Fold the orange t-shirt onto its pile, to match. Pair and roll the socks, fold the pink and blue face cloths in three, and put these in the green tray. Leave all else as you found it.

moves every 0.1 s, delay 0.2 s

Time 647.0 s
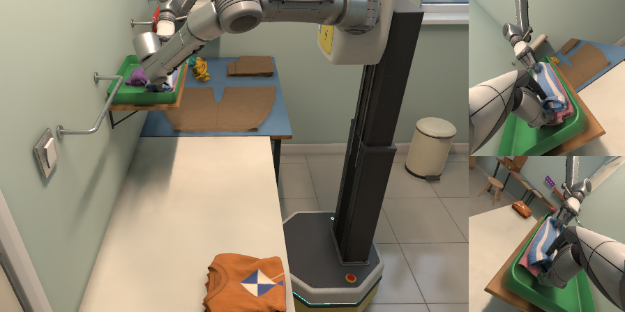C535 R440649629489598483501483401024t514523634i516579635m507547580r489544571e508562702 L441649572490598517501517401004t517462632i517430634m507453574r489456567e508563497

Lm500499500r500499500
Lm500500502r500500502
Li500499500m500500503
Lt500501501i500499500m500500504r500501503
R501494502 L502494498
R501488505499500499500 L502488496i500499500m500500503r500500502
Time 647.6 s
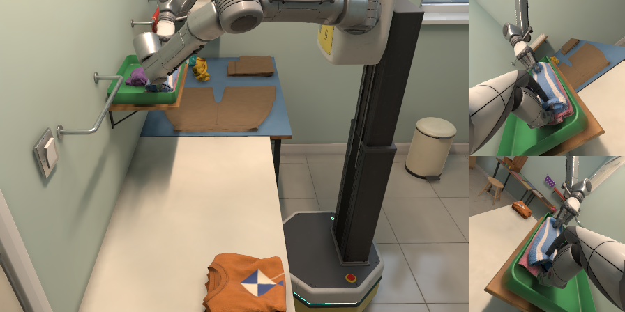C535 R440649629489598483501483401024t514523634i516579635m507547580r489544571e508562702 L441649571490598517501517401009t516465633i517428635m507453574r489456566e508563496

R502480505 L502480495
R503475505500500500500 L503474496r500500501
R506473503 L506472497
R510474502 L510474499t499507500i500499501m499500502r500501503
R513475501 L513476499t498511500i499496501
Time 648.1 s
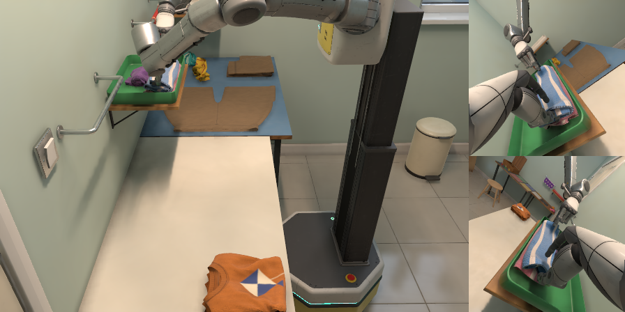C535 R441641631490598482501482402024t514523634i516579635m507547580r489544571e510557703 L441640570490598517501517402010t516466634i517426635m507453578r489456569e510558495

R514476501 L514476499i499495500m500500502
R520481503 L520481497e510484494
R527487505 L527487495m500500501e513486489
R531490507e515494518 L531490495e514489486
R530490506 L530491495e514491487
